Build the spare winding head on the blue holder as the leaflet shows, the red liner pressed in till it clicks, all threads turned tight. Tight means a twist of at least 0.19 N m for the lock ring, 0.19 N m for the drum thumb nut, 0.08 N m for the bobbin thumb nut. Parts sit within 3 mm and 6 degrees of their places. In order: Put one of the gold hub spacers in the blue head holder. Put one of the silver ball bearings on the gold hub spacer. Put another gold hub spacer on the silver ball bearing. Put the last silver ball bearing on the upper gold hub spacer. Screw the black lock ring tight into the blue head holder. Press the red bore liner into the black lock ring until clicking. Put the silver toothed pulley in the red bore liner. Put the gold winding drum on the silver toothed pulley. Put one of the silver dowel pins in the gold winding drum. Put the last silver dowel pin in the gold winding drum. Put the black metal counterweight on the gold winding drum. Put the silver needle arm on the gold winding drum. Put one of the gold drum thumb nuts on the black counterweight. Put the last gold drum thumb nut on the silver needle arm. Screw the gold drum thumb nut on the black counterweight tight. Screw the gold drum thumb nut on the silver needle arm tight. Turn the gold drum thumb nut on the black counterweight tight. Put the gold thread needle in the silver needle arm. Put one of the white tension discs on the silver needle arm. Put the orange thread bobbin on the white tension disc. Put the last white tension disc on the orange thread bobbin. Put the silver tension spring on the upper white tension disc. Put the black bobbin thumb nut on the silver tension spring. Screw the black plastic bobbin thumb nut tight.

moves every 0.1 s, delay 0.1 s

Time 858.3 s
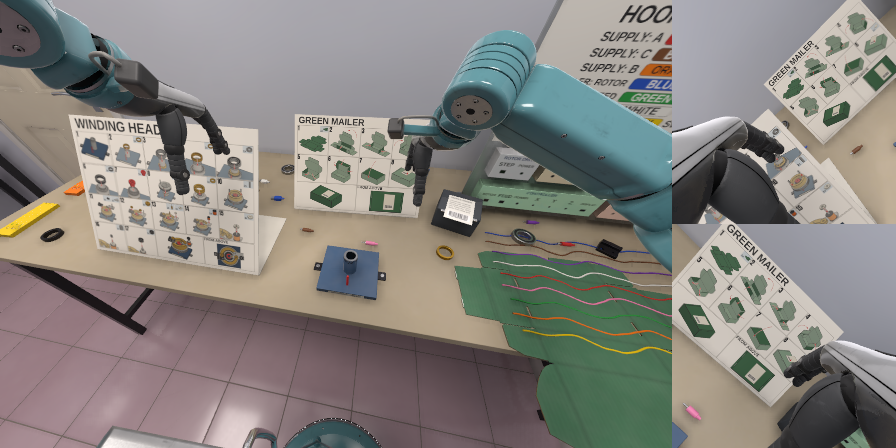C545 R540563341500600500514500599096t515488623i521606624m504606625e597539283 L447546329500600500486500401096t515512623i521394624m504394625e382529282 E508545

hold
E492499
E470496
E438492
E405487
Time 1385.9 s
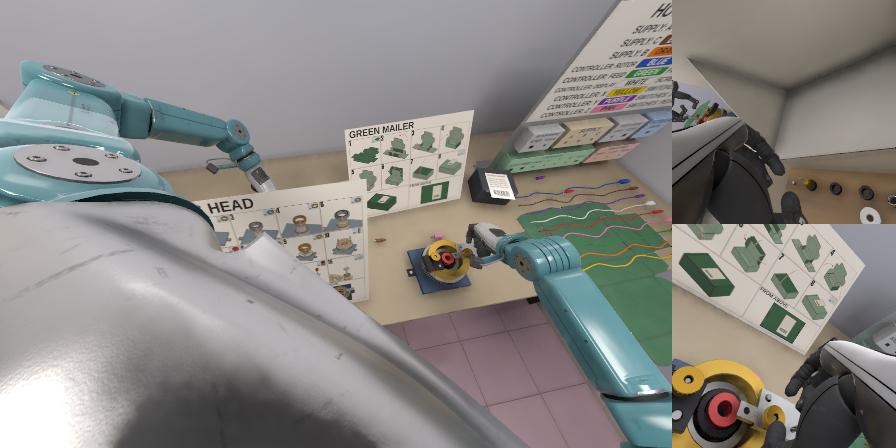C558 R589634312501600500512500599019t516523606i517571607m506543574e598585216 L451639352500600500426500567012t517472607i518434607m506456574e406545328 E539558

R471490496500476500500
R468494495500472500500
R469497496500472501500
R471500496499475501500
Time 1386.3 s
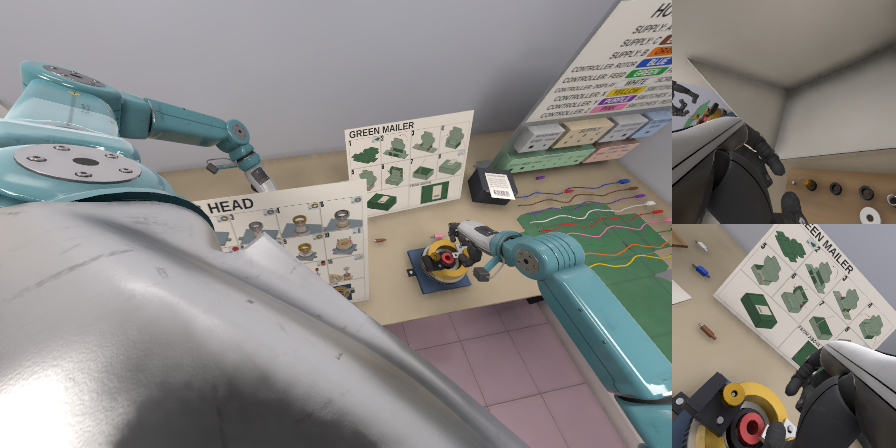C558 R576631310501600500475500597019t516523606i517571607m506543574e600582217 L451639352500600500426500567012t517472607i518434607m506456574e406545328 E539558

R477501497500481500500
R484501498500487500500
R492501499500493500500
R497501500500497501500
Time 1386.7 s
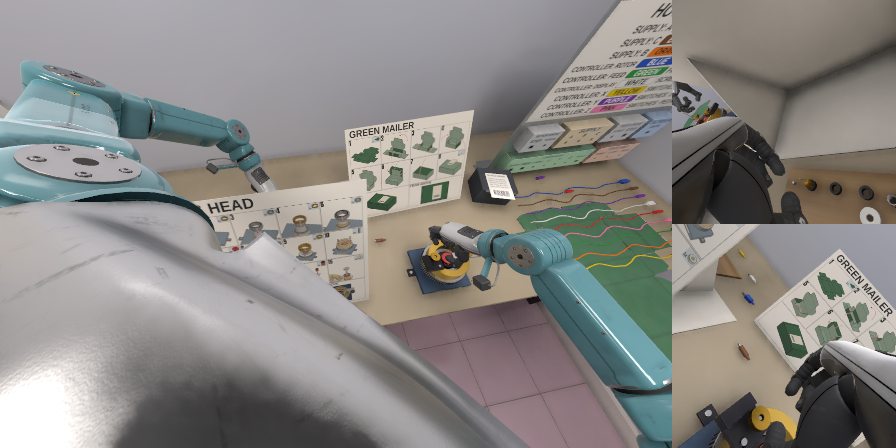C558 R569632309501600501455500589019t516523606i517571607m506543574e600581219 L451639352500600500426500567012t517472607i518434607m506456574e406545328 E539558

R499500500
hold
hold
R501503500
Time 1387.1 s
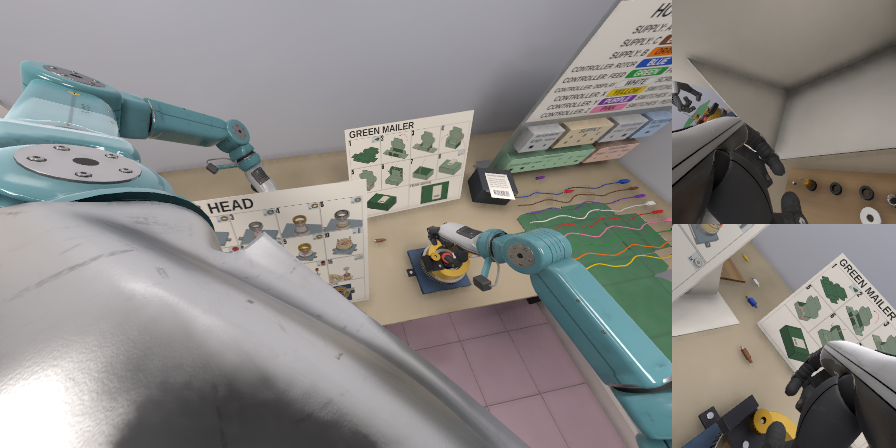C558 R569632309500600501454499589019t516523606i517571607m506543574e600581219 L451639352500600500426500567012t517472607i518434607m506456574e406545328 E539558

R501507500
R501511500
R501514500
R501515500
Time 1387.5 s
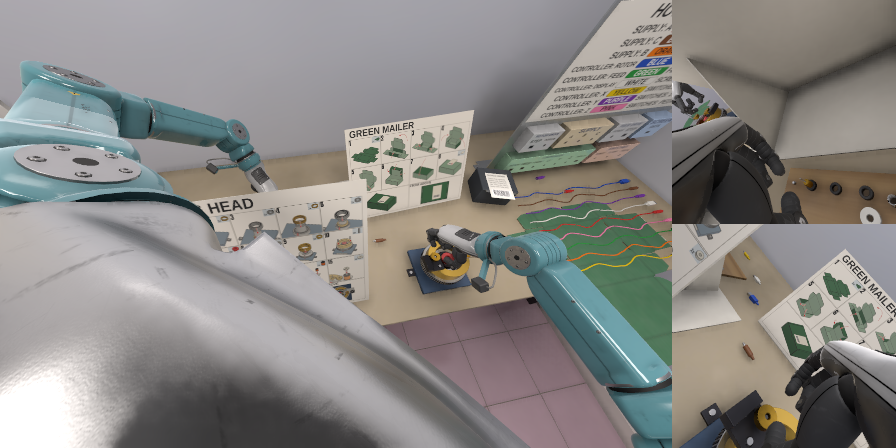C558 R569636309500600501454499589019t516523606i517571607m506543574e599582219 L451639352500600500426500567012t517472607i518434607m506456574e406545328 E539558

R500515500
R500511500
R500507500499500499500
R500503500
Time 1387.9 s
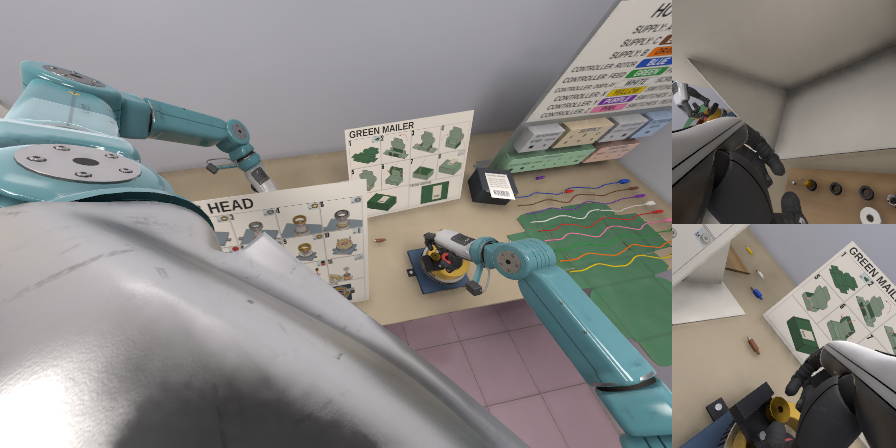C558 R569641309500600500454500589019t516523606i517571607m506543574e597584219 L451639352500600500426500567012t517472607i518434607m506456574e406545328 E539558

R500501500
hold
Rt501505500i500495500
hold
hold
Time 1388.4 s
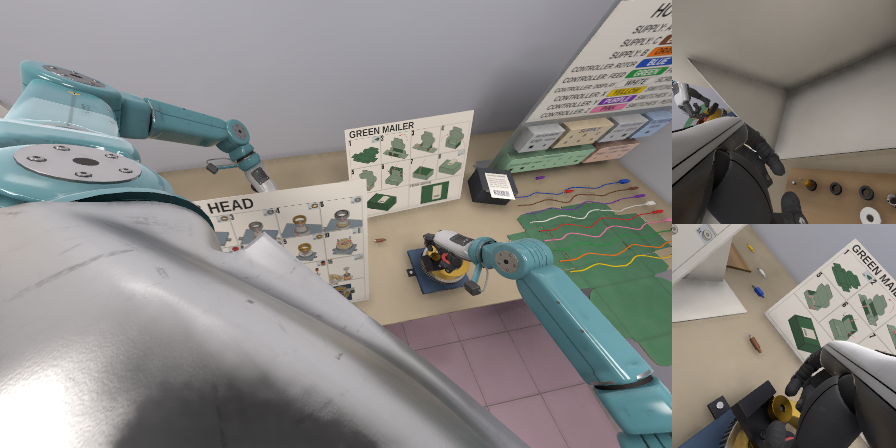C558 R569641309501600500454501589015t517526606i517568607m506543574e597584219 L451639352500600500426500567012t517472607i518434607m506456574e406545328 E539558

Ri500495500
Ri500495500
Rt500501500i500498500
Rt500502500i500501500
Rt500504500
hold
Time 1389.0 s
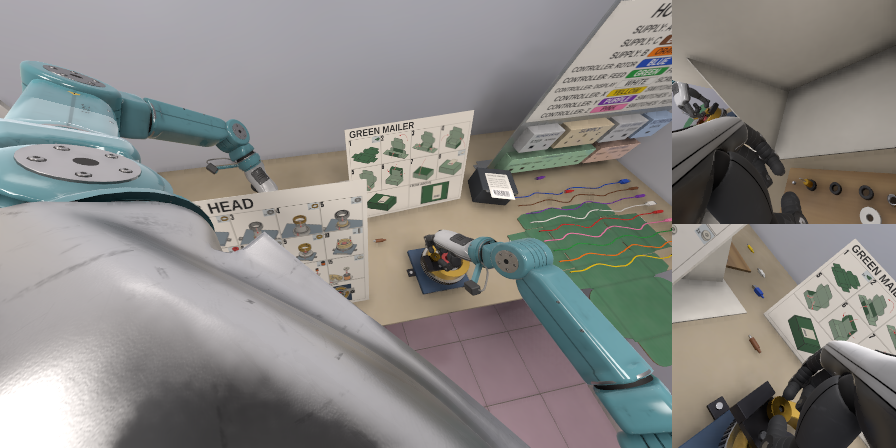C558 R569641309501600500454501589010t517529606i517566608m506543574e597584219 L451639352500600500426500567012t517472607i518434607m506456574e406545328 E539558

Rt500504500
Rt500505498i501493497m500500499
Rt501512494i502486493m500500497
Rt502518490i504481489
Ri504481490m500500497
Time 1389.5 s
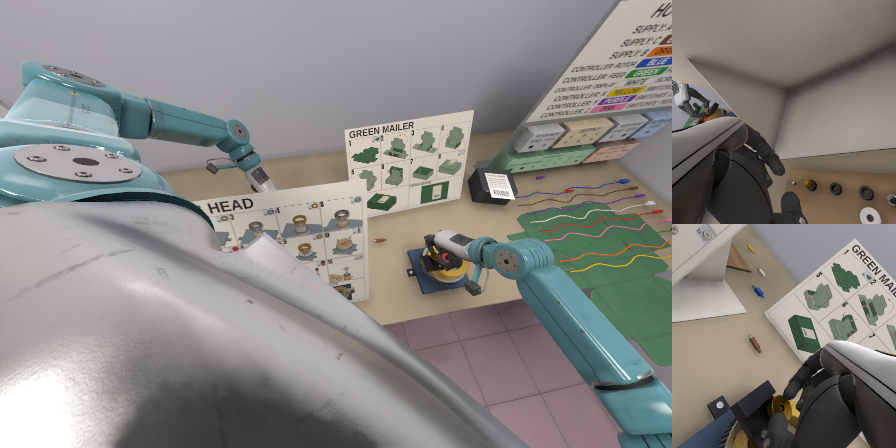C558 R569641309501600500454501589009t517531606i517565607m506543571e597584219 L451639352500600500426500567012t517472607i518434607m506456574e406545328 E539558

Rt502519490m500500497
Rm500500497
Rm500500497
Rm500500497
hold
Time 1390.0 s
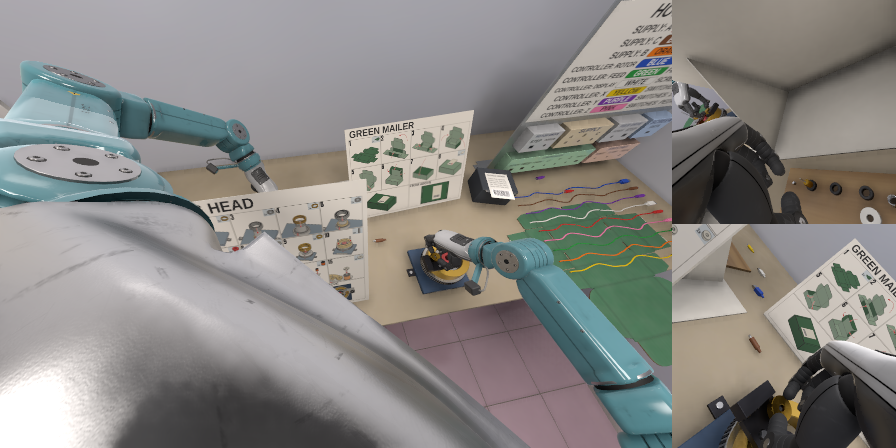C558 R569641309501600500454501589009t517531607i517565608m506543568e597584219 L451639352500600500426500567012t517472607i518434607m506456574e406545328 E539558

Rm500500497
R500501500500501500500
R500501500500502500500
R500501500500506500500m500501498
R500501500500511500500
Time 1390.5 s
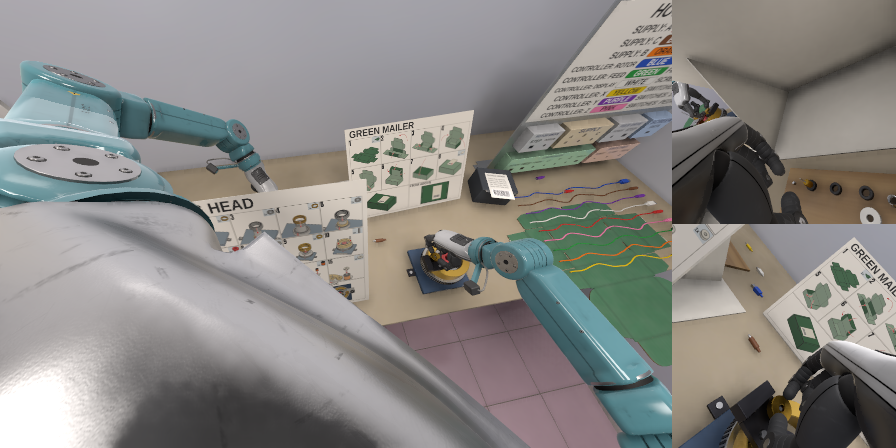C558 R569641309501600500456501590009t517531607i518565608m506543564e597584219 L451639352500600500426500567012t517472607i518434607m506456574e406545328 E539558

R500501500500517500500
R501501500500522500500
R501501500500525501500
R501501500500525500500
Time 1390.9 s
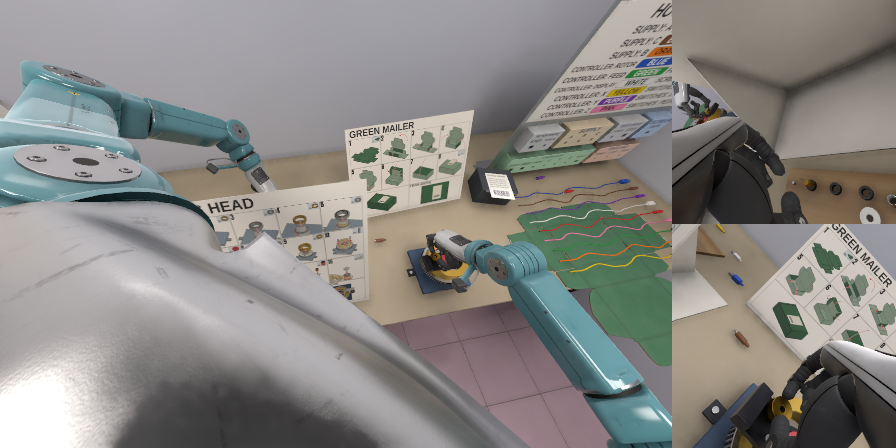C558 R569641309500600499481501598009t514531607i518565608m506544563e593589216 L451639352500600500426500567012t517472607i518434607m506456574e406545328 E539558

R501501500500522500500
R502501500500517500500t507519489m500501500
R502501500500510500500
hold
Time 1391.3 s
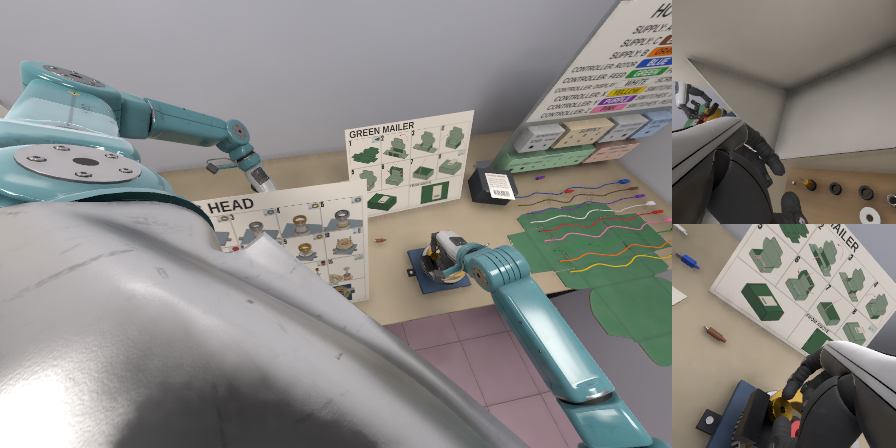C558 R569641309500600499508501600009t513531607i519565608m506545563e589593215 L451639352500600500426500567012t517472607i518434607m506456574e407545328 E539558

hold
R502501499500498500500t507515492i502486493
R502501499500493500500t502505498i500495498
R502501500500483500500t500499500i500501500e515488502
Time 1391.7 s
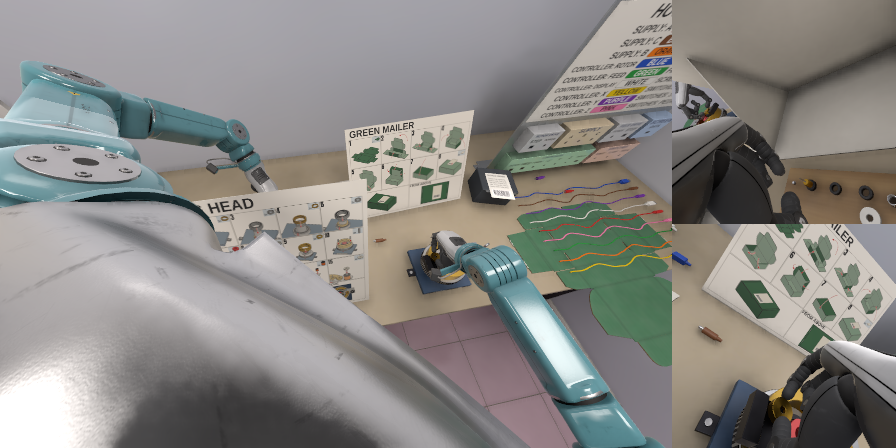C558 R569641309500600500506500600009t514531607i519565608m506545563e590592215 L451639352500600500426500567012t517472607i518434607m506456574e407545328 E539558

R501501500500474500500t498498500
R501501500500470500500t498497500i500502500
R500501500500470500500t504503499i499497499m500498511
R500500501500478500500t505505498i499495498m500498510
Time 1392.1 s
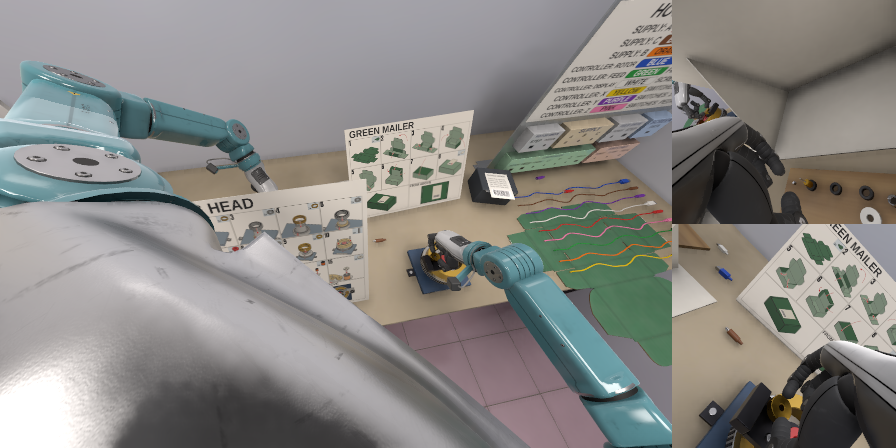C558 R569641309500600500470501595012t513529607i519566608m506545563e597585218 L451639352500600500426500567012t517472607i518434607m506456574e406545328 E539558

R500499501500487500500m500499507
R500499500500494501500
Rm500500499
R499500500500499500500m500500499
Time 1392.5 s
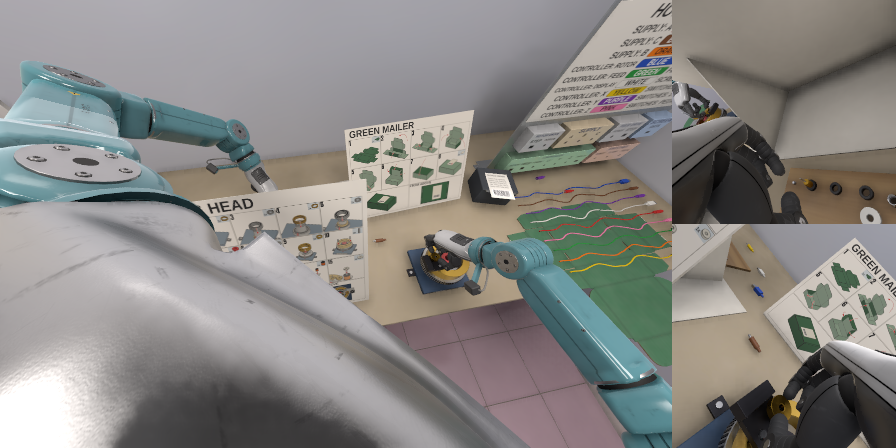C558 R569641309500600500454500589009t517530606i517565608m506544572e598583220 L451639352500600500426500567012t517472607i518434607m506456574e406545328 E539558

R499500500500501500500t500504498i501495498m500500498
R499500500500506500500
R500500499500513500500t500506498i501494498
R500500499500519500500
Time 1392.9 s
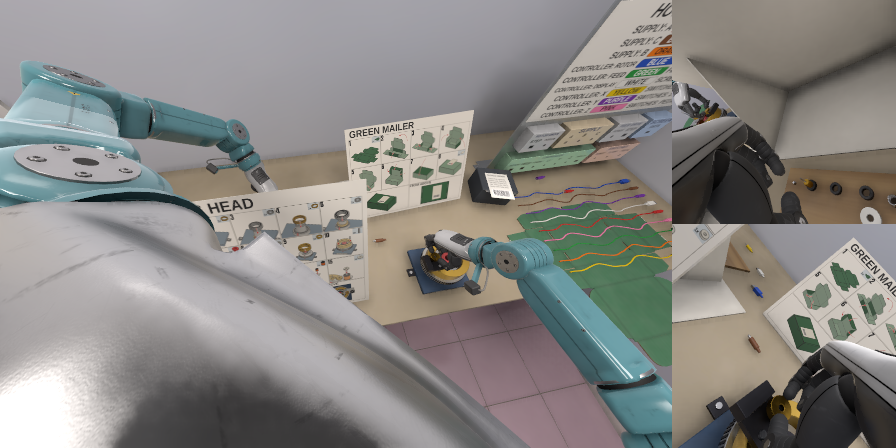C558 R569641309500600500459500591009t516530606i518565607m506544570e597584219 L451639352500600500426500567012t517472607i518434607m506456574e406545328 E539558

R500500499500523500500t502507497i501493497m500500499
R500500499500525500500
R500501499500525500500t503509497i501492497m500500499
R500501499500521500500
